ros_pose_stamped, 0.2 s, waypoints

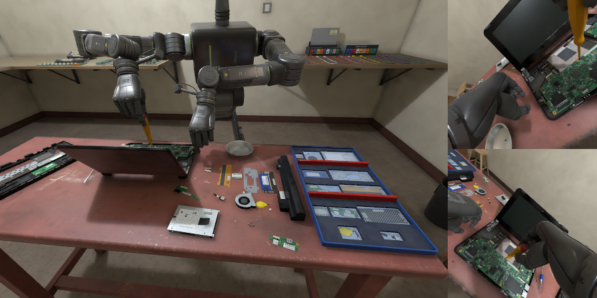R 492 -324 143, 3 11 -99, 100 -3 3, 7, tips 15 31 124, 15 61 126, 7 45 63, -10 43 56, -22 41 51. L 521 -161 44, 0 0 -100, -94 34 0, 9, tips 15 -30 125, 15 -64 126, 6 -43 75, -10 -40 66, -21 -39 60. Base. Camera 1098 -165 399, -83 12 -54, 16 99 -2
right_pose: {position: {x: 0.4919, y: -0.3244, z: 0.1431}, orientation: {x: -0.716, y: -0.696, z: -0.049, w: 0.029}}
right_gripper: {position: 0.0073}
right_thumb: {thumb_x: 0.0149, thumb_y: 0.0308, thumb_z: 0.1241}
right_index: {index_x: 0.0153, index_y: 0.0611, index_z: 0.1258}
right_middle: {middle_x: 0.0067, middle_y: 0.0451, middle_z: 0.0628}
right_ring: {ring_x: -0.0100, ring_y: 0.0432, ring_z: 0.0559}
right_little: {little_x: -0.0220, little_y: 0.0415, little_z: 0.0513}
left_pose: {position: {x: 0.5209, y: -0.1610, z: 0.0436}, orientation: {x: -0.574, y: 0.819, z: 0.001, w: 0.001}}
left_gripper: {position: 0.0092}
left_thumb: {thumb_x: 0.0154, thumb_y: -0.0296, thumb_z: 0.1247}
left_index: {index_x: 0.0150, index_y: -0.0643, index_z: 0.1258}
left_middle: {middle_x: 0.0063, middle_y: -0.0434, middle_z: 0.0747}
left_ring: {ring_x: -0.0097, ring_y: -0.0402, ring_z: 0.0664}
left_little: {little_x: -0.0208, little_y: -0.0392, little_z: 0.0597}
base: {forward: 0.0000, left: 0.0000, turn_left: 0.000}

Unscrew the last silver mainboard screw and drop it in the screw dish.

right_pose: {position: {x: 0.4922, y: -0.3254, z: 0.1443}, orientation: {x: -0.849, y: -0.525, z: -0.054, w: 0.014}}
right_gripper: {position: 0.0000}
right_thumb: {thumb_x: 0.0160, thumb_y: 0.0404, thumb_z: 0.1221}
right_index: {index_x: 0.0169, index_y: 0.0509, index_z: 0.1231}
right_middle: {middle_x: 0.0066, middle_y: 0.0451, middle_z: 0.0632}
right_ring: {ring_x: -0.0102, ring_y: 0.0425, ring_z: 0.0565}
right_little: {little_x: -0.0216, little_y: 0.0415, little_z: 0.0513}
left_pose: {position: {x: 0.5210, y: -0.1609, z: 0.0437}, orientation: {x: -0.574, y: 0.819, z: 0.001, w: 0.001}}
left_gripper: {position: 0.0093}
left_thumb: {thumb_x: 0.0154, thumb_y: -0.0292, thumb_z: 0.1243}
left_index: {index_x: 0.0147, index_y: -0.0642, index_z: 0.1258}
left_middle: {middle_x: 0.0061, middle_y: -0.0435, middle_z: 0.0742}
left_ring: {ring_x: -0.0098, ring_y: -0.0395, ring_z: 0.0658}
left_little: {little_x: -0.0211, little_y: -0.0392, little_z: 0.0590}
base: {forward: 0.0000, left: -0.0001, turn_left: 0.000}
